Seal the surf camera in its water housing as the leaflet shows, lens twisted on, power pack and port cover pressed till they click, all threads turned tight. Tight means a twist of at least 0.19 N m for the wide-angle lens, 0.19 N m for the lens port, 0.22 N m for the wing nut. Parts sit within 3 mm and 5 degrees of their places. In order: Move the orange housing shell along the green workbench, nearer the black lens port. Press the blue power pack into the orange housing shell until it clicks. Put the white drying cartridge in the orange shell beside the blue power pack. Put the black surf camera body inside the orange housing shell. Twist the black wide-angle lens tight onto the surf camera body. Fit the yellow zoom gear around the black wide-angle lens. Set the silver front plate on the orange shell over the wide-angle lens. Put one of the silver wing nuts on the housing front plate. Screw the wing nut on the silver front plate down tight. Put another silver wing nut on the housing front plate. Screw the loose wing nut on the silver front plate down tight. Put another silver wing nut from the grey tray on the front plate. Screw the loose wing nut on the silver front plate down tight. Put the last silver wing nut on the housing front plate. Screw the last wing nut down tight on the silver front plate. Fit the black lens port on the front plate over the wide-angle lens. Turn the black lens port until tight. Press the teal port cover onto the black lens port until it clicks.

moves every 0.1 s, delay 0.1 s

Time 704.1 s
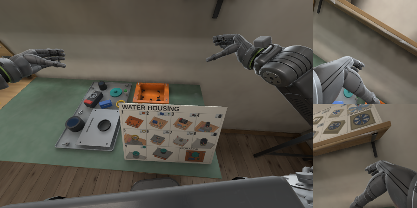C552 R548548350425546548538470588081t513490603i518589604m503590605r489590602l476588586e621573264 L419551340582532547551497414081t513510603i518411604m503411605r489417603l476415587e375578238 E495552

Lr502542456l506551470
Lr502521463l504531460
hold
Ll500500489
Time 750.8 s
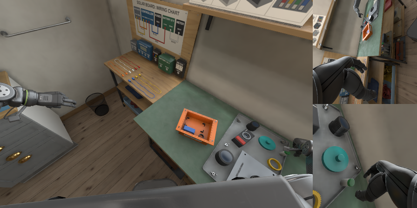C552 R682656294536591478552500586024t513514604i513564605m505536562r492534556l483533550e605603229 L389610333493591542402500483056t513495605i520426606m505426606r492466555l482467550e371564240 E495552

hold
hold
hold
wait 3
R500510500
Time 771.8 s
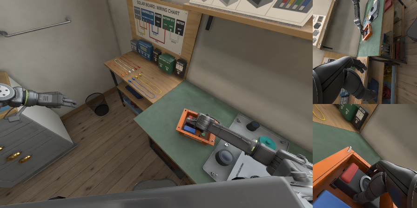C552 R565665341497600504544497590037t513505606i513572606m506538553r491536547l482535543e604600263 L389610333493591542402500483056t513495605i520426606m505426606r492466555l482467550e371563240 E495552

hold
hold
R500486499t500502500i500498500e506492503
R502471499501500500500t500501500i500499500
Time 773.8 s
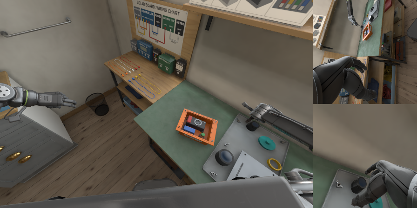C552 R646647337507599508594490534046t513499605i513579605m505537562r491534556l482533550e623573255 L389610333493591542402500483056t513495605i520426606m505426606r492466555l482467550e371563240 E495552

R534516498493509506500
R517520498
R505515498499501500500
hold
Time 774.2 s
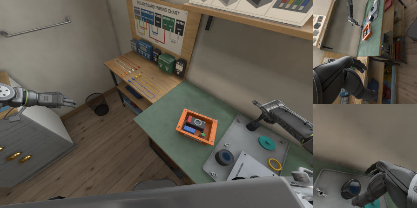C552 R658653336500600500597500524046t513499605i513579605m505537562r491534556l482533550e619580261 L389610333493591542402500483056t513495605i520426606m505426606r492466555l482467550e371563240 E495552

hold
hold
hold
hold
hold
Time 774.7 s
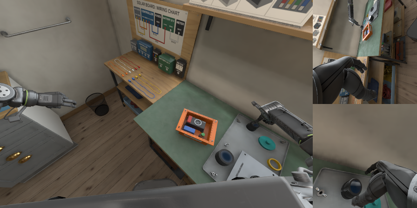C552 R658654336500600500597500524046t513499605i513579605m505537562r491534556l482533550e618581262 L389610333493591542402500483056t513495605i520426606m505426606r492466555l482467550e371563240 E495552

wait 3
R500511499
R499522500t500502500i500497500
R499527500t500504501i500495501
R499524499t500513501i500486501m500500498r500500498l501500499
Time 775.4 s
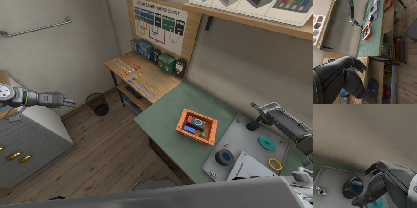C552 R658658336500600500597500524046t513500605i513579605m505537562r491534556l482533550e616584263 L389610333493591542402500483056t513495605i520426606m505426606r492466555l482467550e371563240 E495552

R500515499t500501500i500498500m499500500r501500500l501499500
Rt500508500i500491500m500500499r500500499l500500499
R500501499t500495499i500507499m500500501r500500501l500500501
Rt500497499i500500499l500500501
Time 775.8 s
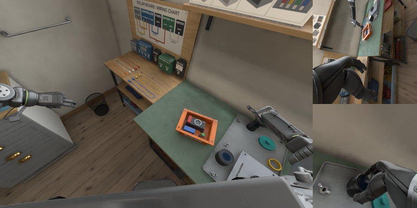C552 R658664336500600500597500524035t513506605i513571606m505537562r492534555l482533549e613588265 L389610333493591542402500483056t513495605i520426606m505426606r492466555l482467550e371563240 E495552

Rt500500499i500497499
Ri500496500
Rt500505500i500494500
Rt500505500i500495500
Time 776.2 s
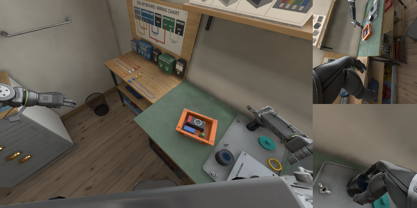C552 R658664336500600500597500524034t513506604i513568605m505537562r492534556l482533550e613588265 L389610333493591542402500483056t513495605i520426606m505426606r492466555l482467550e371563240 E495552

Rt500505500i500499500
Rt500504500i500502500
Rt500504500i500495500
Rt500515498i501484497m500500498r500500498l500500498
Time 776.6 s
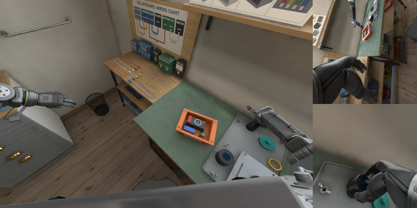C552 R658664336500600500597500524029t513510604i513567605m505537562r492534556l482533550e613588265 L389610333493591542402500483056t513495605i520426606m505426606r492466555l482467550e371563240 E495552

Rt502524495i503474494m500500497
Rt502527494i504473493r500500497l501500498
Rt502528493i504473492m500500497l501500498
Rt502528493m500500497r500500498
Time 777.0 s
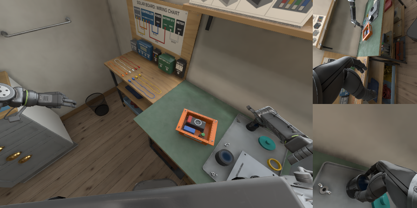C552 R658664336500600500597500524026t513512604i513564605m505537560r492534554l482533548e613588265 L389610333493591542402500483056t513495605i520426606m505426606r492466555l482467550e371563240 E495552

Ri501473492r500500498l500500498
Rt503528493m500500497r500500498l500500498
hold
Rm500500498r500500498l500500498
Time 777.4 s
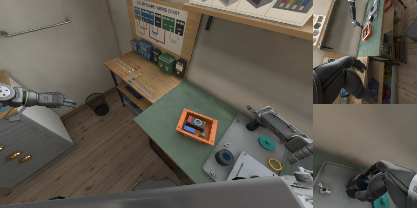C552 R658664336500600500597500524026t512512604i513564605m505537557r492534551l482533546e613588265 L389610333493591542402500483056t513495605i520426606m505426606r492466555l482467550e371563240 E495552

R500496498m500500498r500500498
R500491499
R500478499
R499464499m500501499r500501499l500501499e516476491
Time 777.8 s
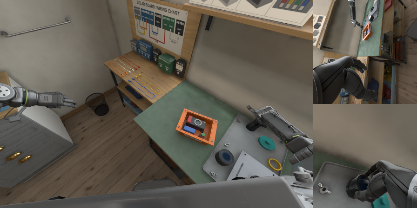C552 R658663336500600500597500524026t513512605i512564605m505537554r492533549l482533544e614587264 L389610333493591542402500483056t513495605i520426606m505426606r492466555l482467550e371563240 E495552

R494448499
R489440498500498500500
R483448499500490500500
R477464499499480500500r499501499l500501499
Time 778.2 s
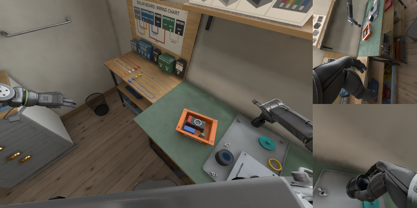C552 R656647337501600501597499525026t513512605i512564605m505538553r492534548l482534543e620576260 L389610333493591542402500483056t513495605i520426606m505426606r492466555l482467550e371563240 E495552

R473479500499472501500
R470488500499468501500
R468493500500466501500
R465496500500466501500
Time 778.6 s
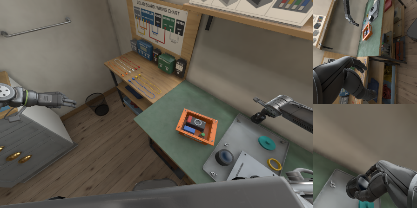C552 R647638337501600500585499552026t513512605i512564605m505538553r491535547l482535543e625563255 L389610333493591542402500483056t513495605i520426606m505426606r492466555l482467550e371563240 E495552

R463498500500466501500
R462499500500466501500
R462499500500466501500
R463499500500466501500
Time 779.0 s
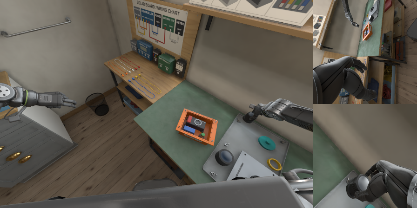C552 R636637337501600500560500580026t513512605i512564605m505538553r491535547l482535543e627554253 L389610333493591542402500483056t513495605i520426606m505426606r492466555l482467550e371563240 E495552

R463498500500466500500
R463498500500466500500
R462498500500466501500t501528493r500501499
R462498501501467501500
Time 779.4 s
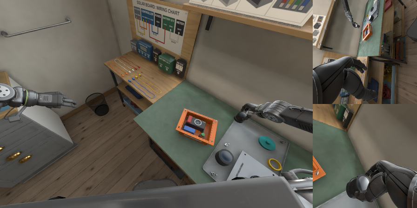C552 R621637338501600499517500599026t513512605i512564605m505538553r491535547l482535543e627551253 L389610333493591542402500483056t513495605i520426606m505426606r492466555l482467550e371563240 E495552

R463499501501467501500
R463499501501466501500
R462499501500466501500
R462498501500466501500
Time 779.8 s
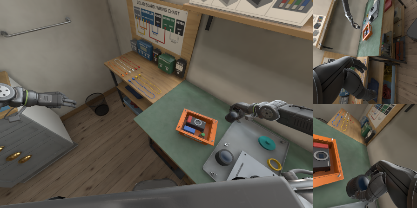C552 R608637338501600500475501597026t513512605i512564605m505538553r491536547l482535542e627555254 L389610333493591542402500483056t513495605i520426606m505426606r492466555l482467550e371563240 E495552

R462498501501466501500
R462498501501466501500
R462498501501466501500
R463499500500466500500
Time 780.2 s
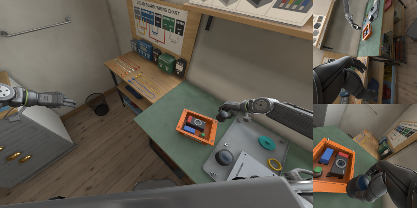C552 R594637339500600500438500578026t513512605i512564605m505538553r491536547l482535542e625566255 L389610333493591542402500483056t513495605i520426606m505426606r492466555l482467550e371563240 E495552

R464499501500467500500
R464499501500467500500
R466499501500467500500
R469500500500467500500
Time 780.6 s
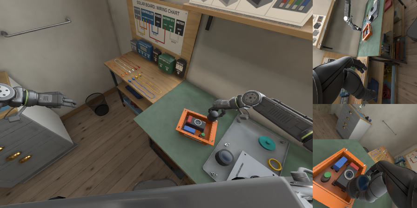C552 R581637340500600500411500545026t513512605i512564605m505538553r491536547l482535542e620578261 L389610333493591542402500483056t513495605i520426606m505426606r492466555l482467550e371563240 E495552

R471503500500470501500e481516528
R473506500500475501500e484508527
R480512500500484500500e487506520
R487516499
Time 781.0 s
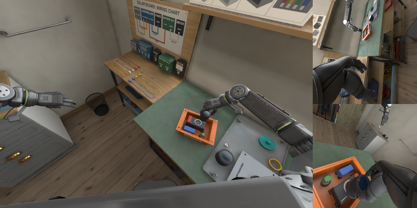C552 R570639340500600500400500508026t513512605i512564605m505538553r491536547l482535542e613584270 L389610333493591542402500483056t513495605i520426606m505426606r492466555l482467550e371563240 E495552

R493513498
R498506498500500500500
R500501499t500528493
hold
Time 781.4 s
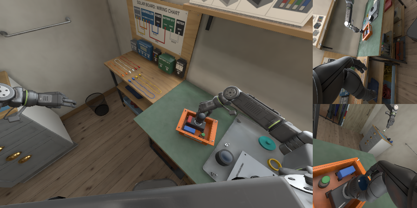C552 R566644340500600500400500502026t513512605i512564605m505538553r491536547l482535542e611586273 L389610333493591542402500483056t513495605i520426606m505426606r492466555l482467550e371563239 E495552

hold
hold
hold
hold
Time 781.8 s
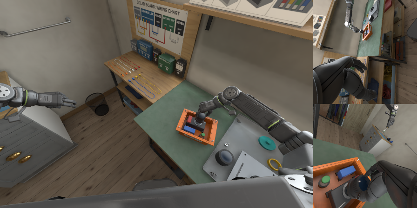C552 R566644340500600500400500502026t511512604i512564605m505538553r491536547l482535542e610586273 L389610333493591542402500483056t513495605i520426606m505426606r492466555l482467550e371563239 E495552

hold
R500500498t503528493
R501502498499500500500
R501504498
R501505498499500501500
R501505498
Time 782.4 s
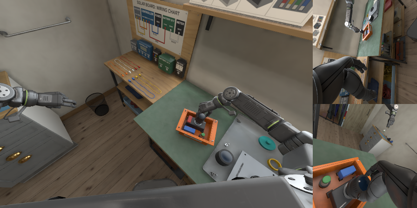C552 R566645340500600499400500502026t511512604i512564605m505538553r491536547l482535542e610587273 L389610333493591542402500483056t513495605i520426606m505426606r492466555l482467550e371563240 E495552

R501505498
R500506499
R500506499t504528493
R500506499
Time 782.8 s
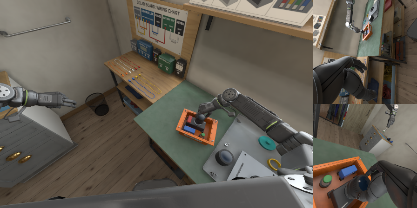C552 R566647339499600498400499502026t511512604i512564605m505538553r491536547l482535542e609588273 L389610333493591542402500483056t513495605i520426606m505426606r492466555l482467550e371563240 E495552

R500505499
R500505499
R500505499
R501506498
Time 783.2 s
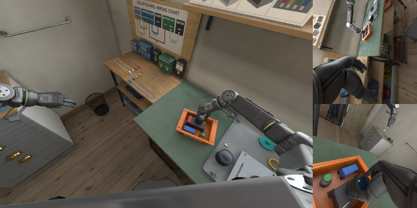C552 R566650340499600498400499502026t512512605i512564605m505538553r491536547l482535542e609589273 L389610333493591542402500483056t513495605i520426606m505426606r492466555l482467550e371563240 E495552

R501506498
R501504499
hold
R500500499
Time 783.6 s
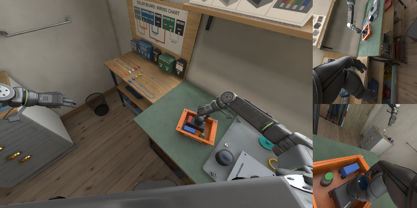C552 R567652339499600498400499502026t512512605i512564605m505538553r491536547l482535542e608590273 L389610333493591542402500483056t513495605i520426606m505426606r492466555l482467550e371563240 E495552

hold
hold
R500500499500512500500
R500500499500524500500
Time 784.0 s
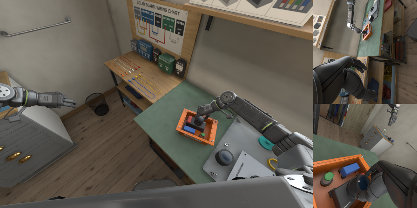C552 R566652340499600498400499503026t512512605i512564605m505538553r491536547l482535542e608590274 L389610333493591542402500483056t513495605i520426606m505426606r492466555l482467550e371563240 E495552

R500500499500533500500
R500500499500535501500
R500500500500535501500
R500500500500535501500
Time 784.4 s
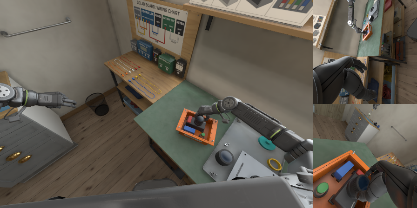C552 R566652340499600498409500541026t512512605i512564605m505538553r491536547l482535542e612588267 L389610333493591542402500483056t513495605i520426606m505426606r492466555l482467550e371563240 E495552

R500500500500535501500
R500500499501534501500
R500500499501534500500
R500500500500535500500
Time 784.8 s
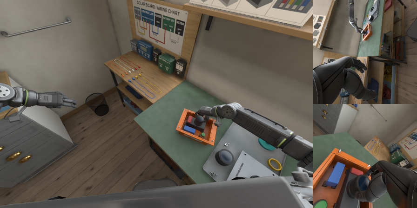C552 R566652340498600499435500576026t512512605i512564605m505538553r491536547l482535542e616585262 L389610333493591542402500483056t513495605i520426606m505426606r492466555l482467550e371563240 E495552

R500500500500535501500
R501500500501533501500
R501500500501523500500
hold
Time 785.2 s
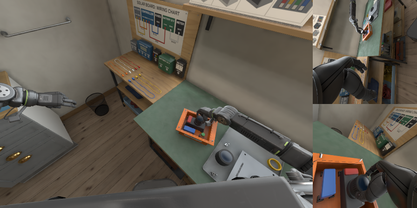C552 R566652340497600500471499596026t511512604i512564605m505538553r491536547l482535542e615589258 L389610333493591542402500483056t513495605i520426606m505426606r492466555l482467550e371563240 E495552

R501500499500504500500
hold
Rt505528493
R501500499500501500500
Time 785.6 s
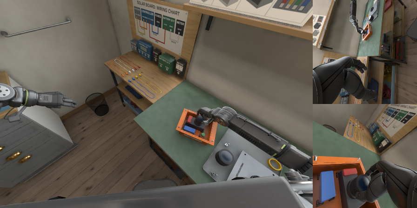C552 R566652340497600500477499597026t511512604i513564605m505538553r491536547l482535542e614591256 L389610333493591542402500483056t513495605i520426606m505426606r492466555l482467550e371563240 E495552

R501500499500504499500
R501500499500508500500
R501500499500511500500
R501500499500512500500
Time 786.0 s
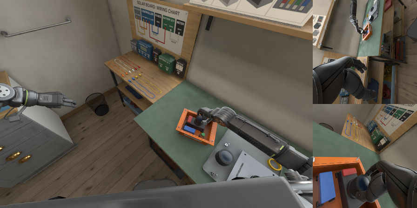C552 R567652340498600500483500599026t511512604i513564605m505538553r491536547l482535542e613592256 L389610333493591542402500483056t513495605i520426606m505426606r492466555l482467550e371563240 E495552

R501500499500512500500t506528493
R501500499500512500500
R501500500500512500500
R501500500500512500500
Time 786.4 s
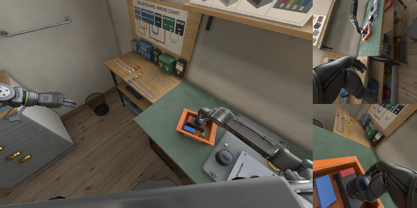C552 R567652340498600500498500600026t511512604i513564605m505538553r491536547l482535542e611596255 L389610333493591542402500483056t513495605i520426606m505426606r492466555l482467550e371563240 E495552

R501500499500512500500
R501500499501512500500
R501500499500512500500t508528493
R501500499500512500500
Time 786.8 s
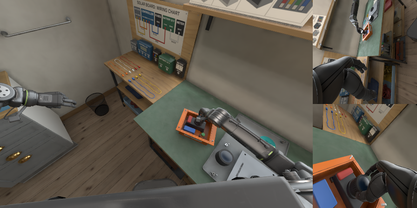C552 R567652340498600501512499599026t510512604i513564605m505538553r491536547l482535542e608600254 L389610333493591542402500483056t513495605i520426606m505426606r492466555l482467550e371563240 E495552

R501500499500512500500
R501500499500511499500
R501500499500508499500t511528493
hold
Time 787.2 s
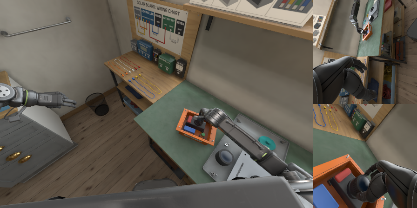C552 R567652340498600501525500597026t507513604i515564605m505538553r491536547l482535542e605603254 L389610333493591542402500483056t513495605i520426606m505426606r492466555l482467550e371563240 E495552

Rt514528493
R501499499500500500500
Rt515528493
hold
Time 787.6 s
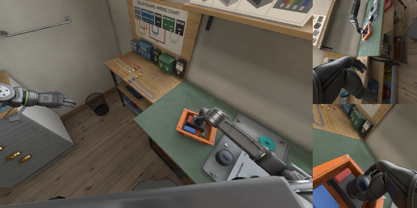C552 R567652340498600501526499597026t508513604i515564606m505538553r491536547l482535542e604604254 L389610333493591542402500483056t513495605i520426606m505426606r492466555l482467550e371563240 E495552

Rt516528492
hold
R501500499t513526493i501474492
Rt507512499i499489498
Rt499500500i500501500
Rt500499500
Rt501499500i500502500
Rt501498500i500502500
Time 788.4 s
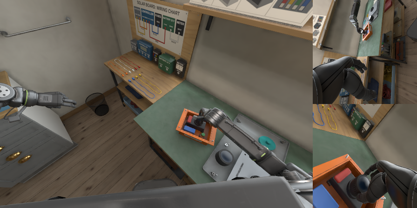C552 R567652340499600501526499597029t507510604i515566606m505538553r491536547l482535542e605604254 L389610333493591542402500483056t513495605i520426606m505426606r492466555l482467550e371563240 E495552

Rt501496500i500503500
Rt503491500i499510500m500499504r500499503l501498502
Rt504491500i499511500m500499506l500498504
Ri498508500m500499506r500498506l500499503
Rm500500505r500500504l500500505
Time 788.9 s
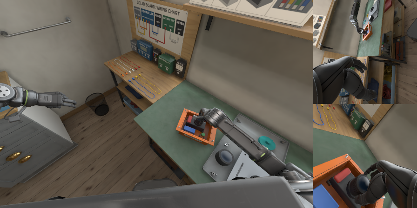C552 R567652340499600501526500596040t510503604i514575606m505537556r491535549l482533544e604604254 L389610333493591542402500483056t513495605i520426606m505426606r492466555l482467550e371563240 E495552

Rt501500500m500500504r500500502
Rr500500502
hold
R501499499r500500502l500500501
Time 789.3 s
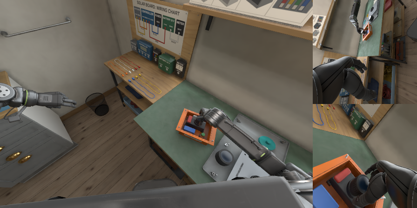C552 R567652340498600501526500596044t512501604i513578606m505536562r491534553l482533549e604604254 L389610333493591542402500483056t513495605i520426606m505426606r492466555l482467550e371563240 E495552

Rt501500500
Rr500500501
R500499499l501500501
Rr500499501
hold
R501499499
R502489498
R505475497t500498500i500501499
